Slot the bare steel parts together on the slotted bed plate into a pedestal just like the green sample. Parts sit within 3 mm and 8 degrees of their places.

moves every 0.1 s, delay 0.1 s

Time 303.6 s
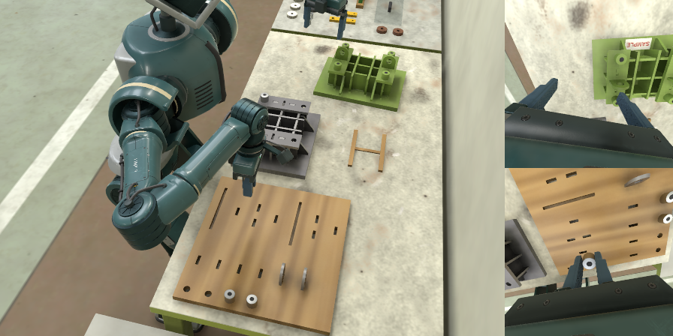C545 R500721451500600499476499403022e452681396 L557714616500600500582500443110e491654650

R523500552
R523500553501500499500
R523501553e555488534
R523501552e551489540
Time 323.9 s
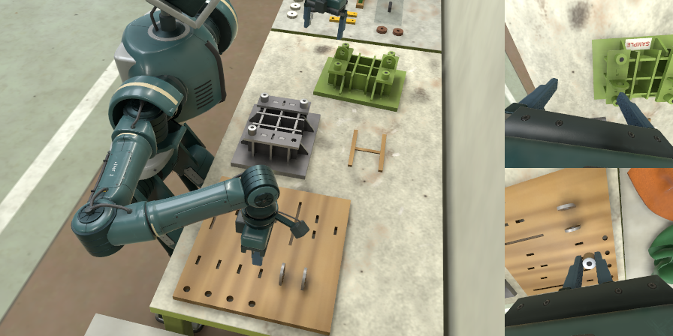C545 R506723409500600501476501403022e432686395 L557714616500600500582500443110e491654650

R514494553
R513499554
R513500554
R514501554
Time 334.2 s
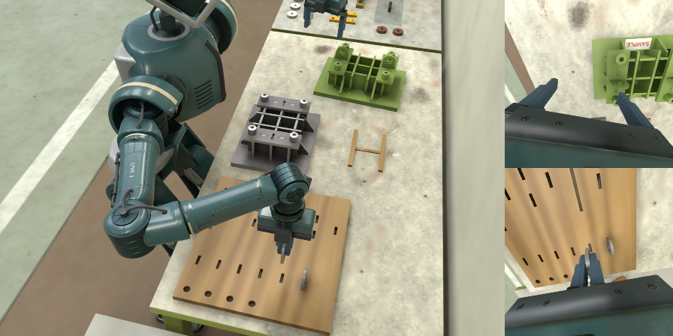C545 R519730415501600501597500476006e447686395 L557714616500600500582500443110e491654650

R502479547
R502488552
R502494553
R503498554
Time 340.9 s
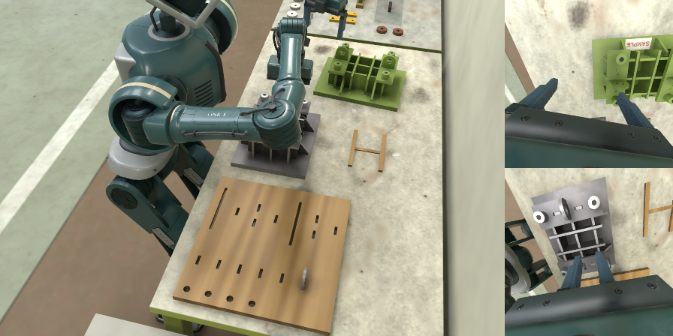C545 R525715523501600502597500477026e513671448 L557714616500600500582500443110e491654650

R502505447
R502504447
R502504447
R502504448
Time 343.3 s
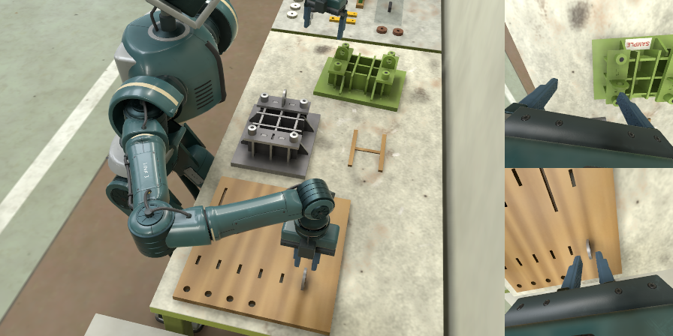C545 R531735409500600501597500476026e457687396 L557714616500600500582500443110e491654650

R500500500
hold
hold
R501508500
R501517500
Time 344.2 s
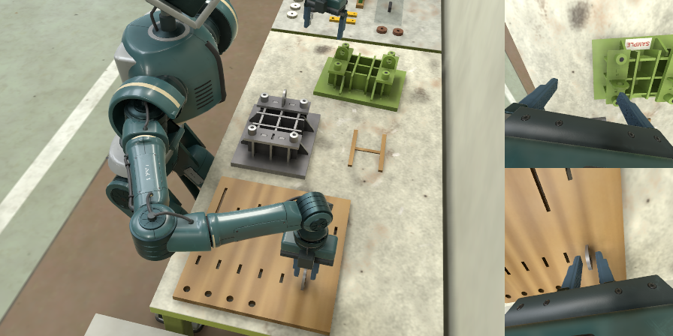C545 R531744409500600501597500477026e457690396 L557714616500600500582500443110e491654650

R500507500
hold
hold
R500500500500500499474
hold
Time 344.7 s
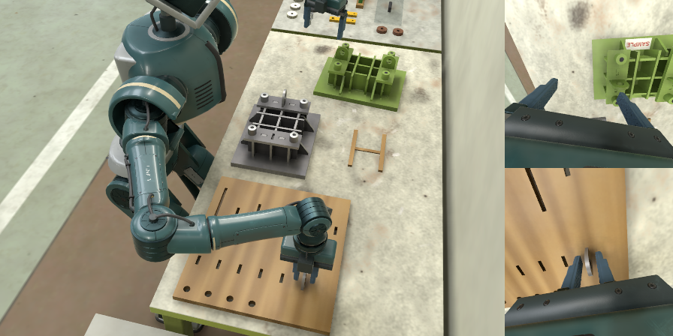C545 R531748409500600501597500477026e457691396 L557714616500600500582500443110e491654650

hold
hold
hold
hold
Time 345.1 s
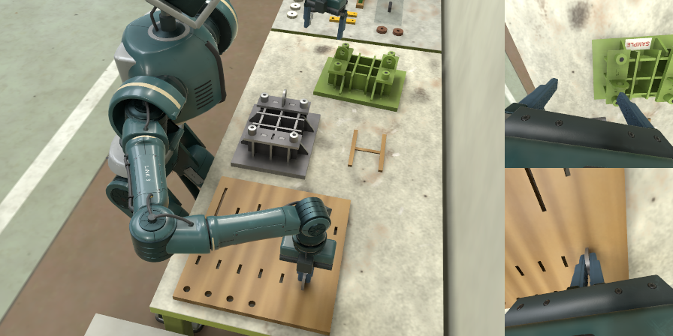C545 R531748409501600501597499477006e456691396 L557714616500600500582500443110e491654650

R500498500
R500491500
R501481500
R500466501e503488500
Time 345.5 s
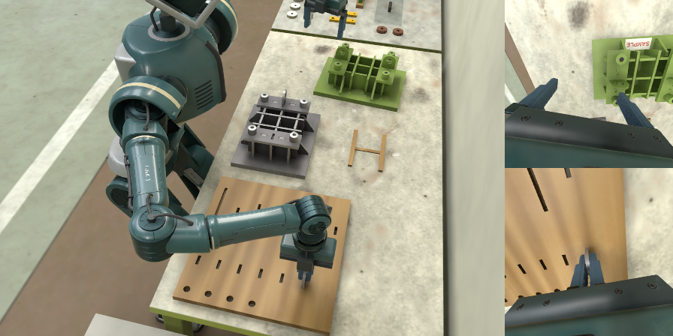C545 R531745409501600501597499477006e456691396 L557714616500600500582500443110e491654650

R499455504e504485500
R498453516e505486501 Le500499499
R496459529500500501500
R493469541
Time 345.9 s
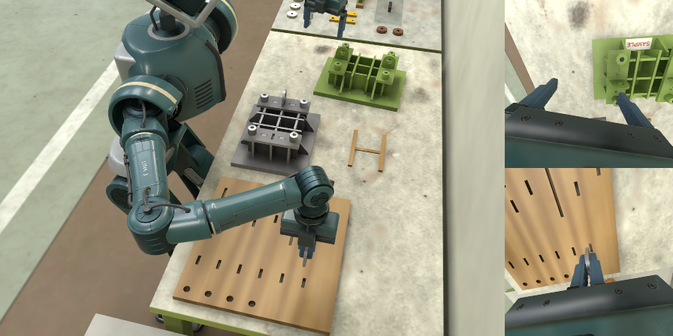C545 R531727414501600501597499477006e457685396 L557714616500600500582500443110e491654650

R492480549
R492490554
R492496555
R492499555
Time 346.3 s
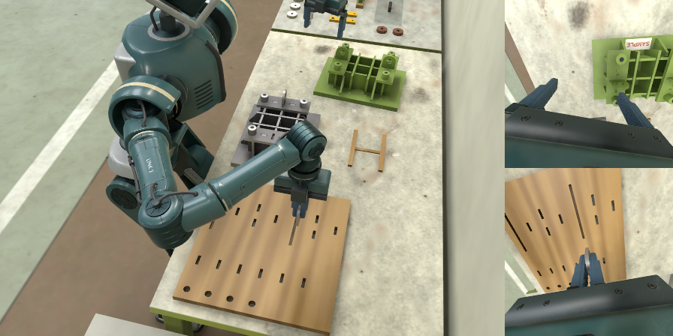C545 R527719435500600500597500477006e463683398 L557714616500600500582500443110e491653650

R492500555e524493509
R492500556
R491500555
R492500555
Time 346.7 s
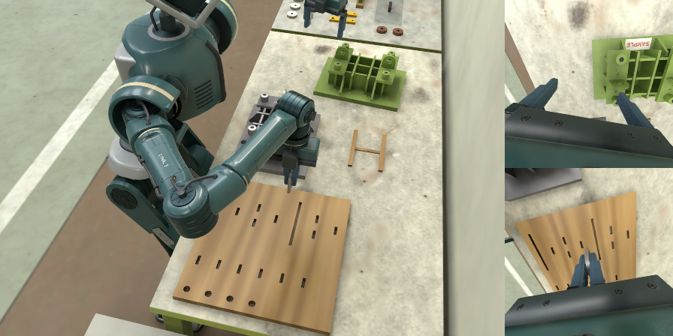C545 R523719459500600500597500477006e473680402 L557714616500600500582500443110e491653650

R492500555
R492500556
R492501556
R491502555e536492535
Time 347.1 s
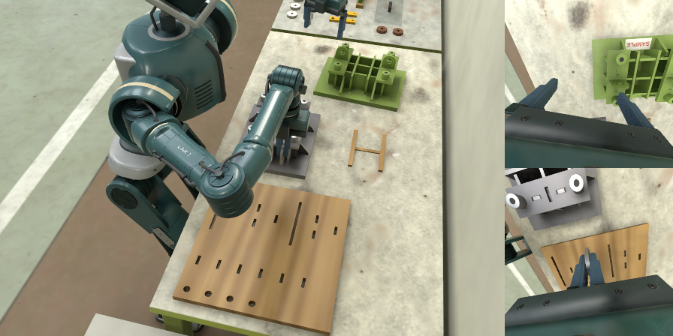C545 R520719483500600501597500477006e490678412 L557714616500600500582500443110e491653650

R491503554e534491540
R493505551e530493540
R494507546
R495511533
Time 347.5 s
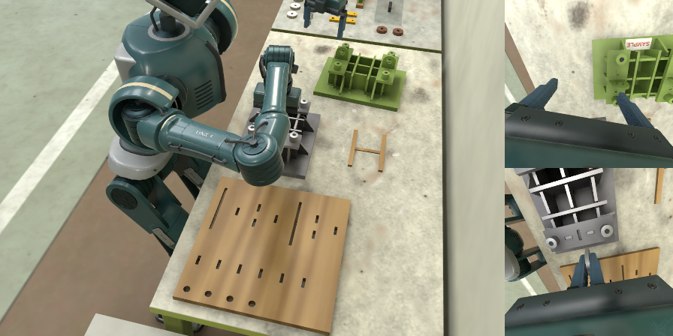C545 R516721506500600500597500477006e505675429 L557714616500600500582500443110e491654650

R497512519
R499509508
R500505502
hold
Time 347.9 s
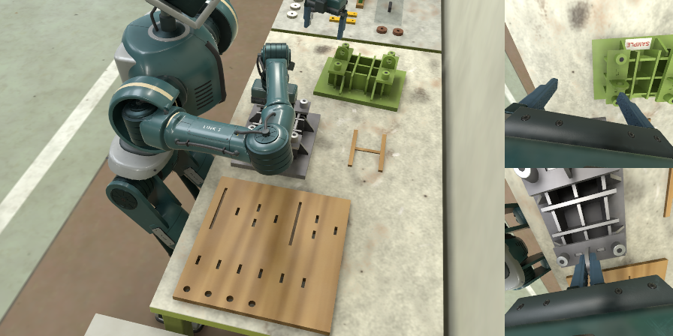C545 R515725513500600501597500477006e510676438 L557714616500600500582500443110e491654650

hold
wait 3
R501501500
R502503499
R502505499
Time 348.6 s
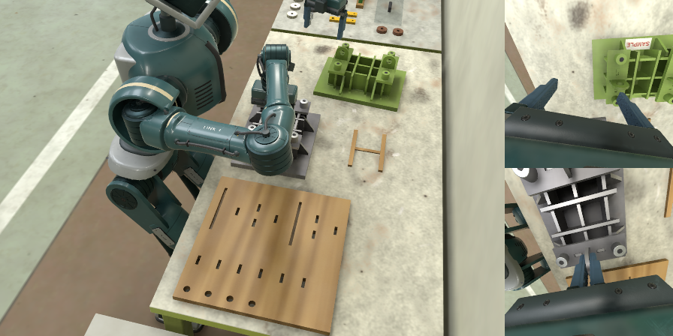C545 R515726513500600501597500477006e510676438 L557714616500600500582500443110e491654650

R502505499
R501505500
R500505500
R499504501
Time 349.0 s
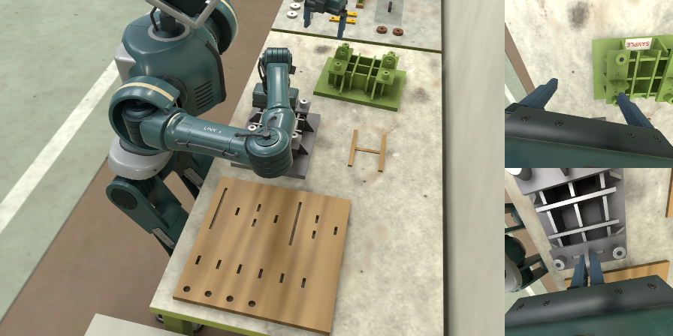C545 R515728513500600501597500477006e510677437 L557714616500600500582500443110e491654650

R498502501
R497502501
R496502501500500500500
R499501500
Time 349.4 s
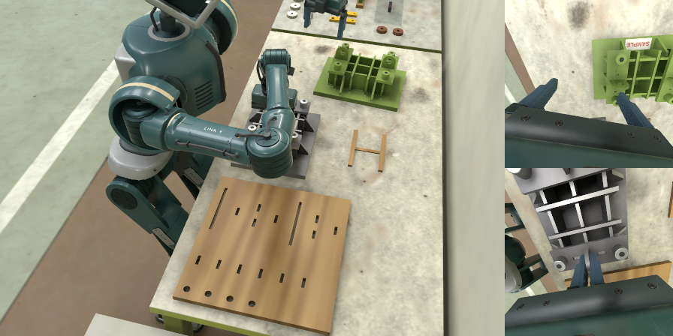C545 R515729513500600501597500476006e510678438 L557714616500600500582500443110e491654650

R501503500
R502504499
R501503500
R501502500
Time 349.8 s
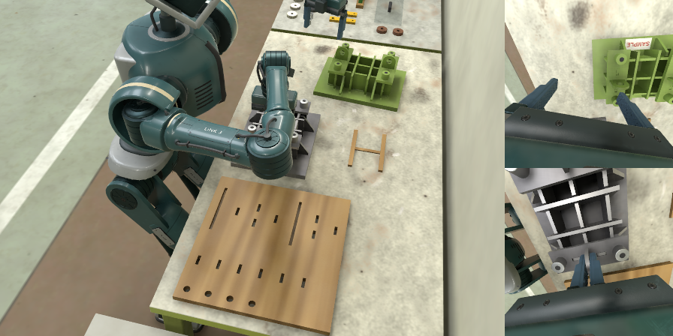C545 R515730513500600501597500477006e510679438 L557714616500600500582500443110e491654650

hold
hold
R500500500
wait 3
R500500500500500500510
hold
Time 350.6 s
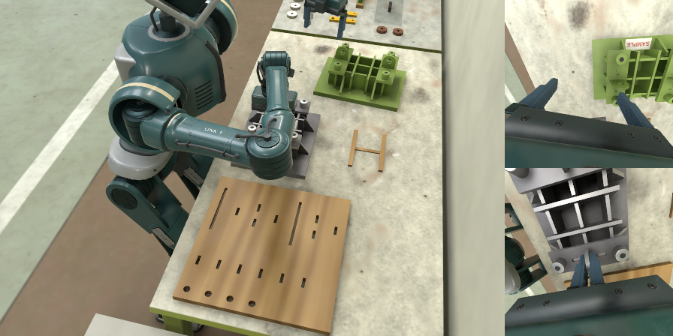C545 R515730513500600501597500476006e510679438 L557714616500600500582500443110e491654650

hold
hold
R500498500500500500506
R500487500
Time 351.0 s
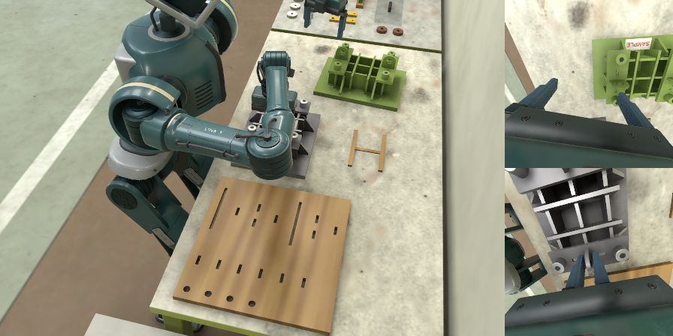C545 R515730513500600501597500476020e510679438 L557714616500600500582500443110e491654650

R500473500499500500504
R500460500
R500453501500500500500
R500449502
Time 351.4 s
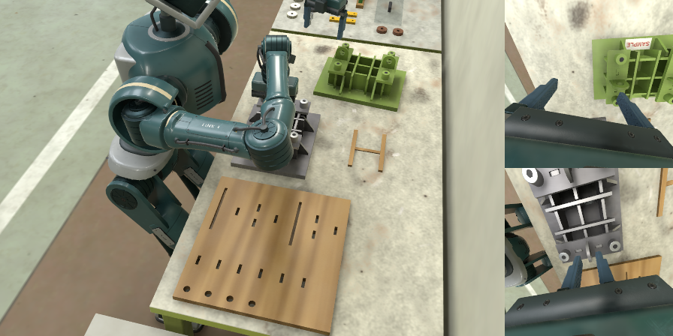C545 R515720513500600500597500476026e510673438 L557714616500600500582500443110e491654650

R499450504e493466507
R497454513e492459515
R495461524e496465524
R493480533
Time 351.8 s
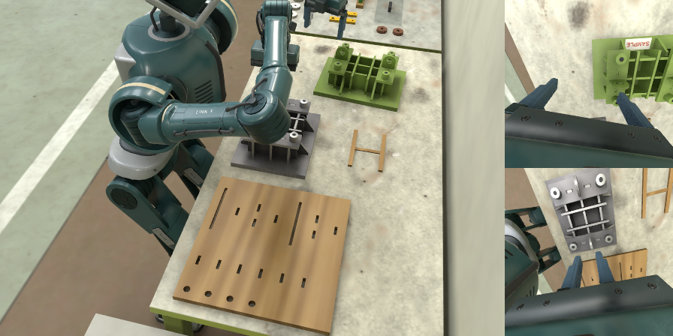C545 R514698516500600501597500476026e507658442 L557714616500600500582500443110e491654650

R493499536
R495511527
R498514515
R500511505
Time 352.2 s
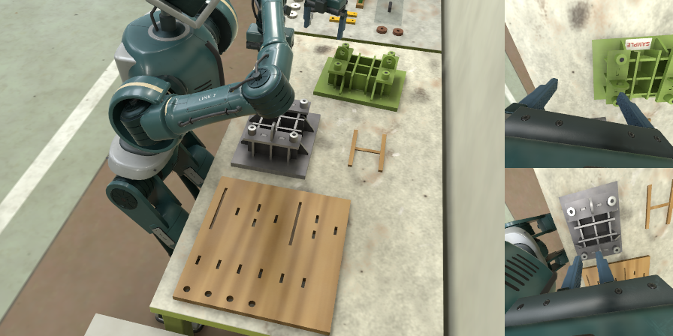C545 R511696530500600500597500477026e509653455 L557714616500600500582500443110e491654650

R500506501
hold
hold
R500500500
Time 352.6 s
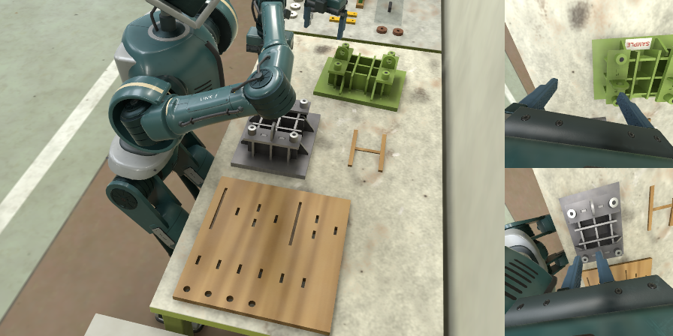C545 R512698531500600500597500476026e510654456 L557714616500600500582500443110e491654650

hold
hold
hold
hold
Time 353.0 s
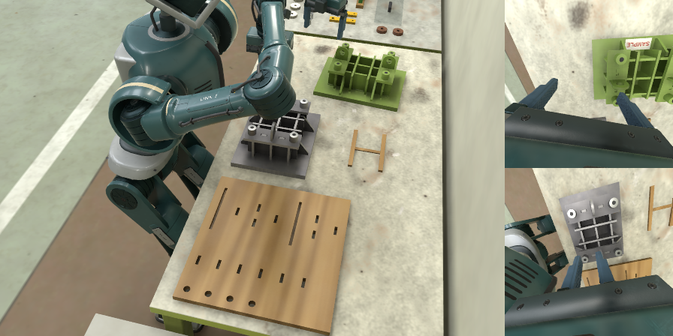C545 R512698531500600501597500476026e510654456 L557714616500600500582500443110e491654650

hold
hold
hold
hold
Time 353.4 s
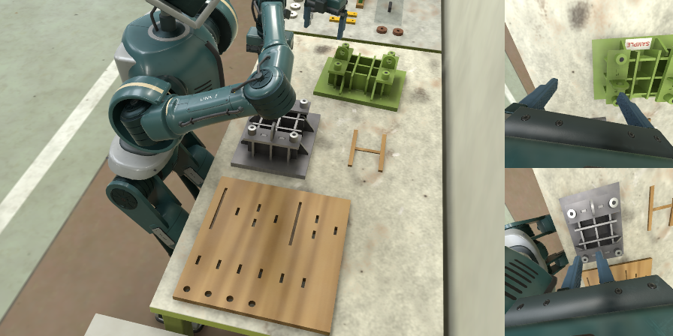C545 R512698531500600501597500476026e510654456 L557714616500600500582500443110e491654650

done
